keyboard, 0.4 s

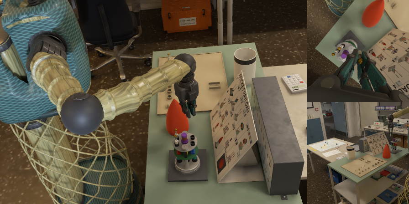R 3 1058 1101, 0 100 1, 89 0 46, 10. Base. Camera 1349, -9 67 74, 99 13 0

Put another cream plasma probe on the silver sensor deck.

> d9 f13 s73 q3 x10
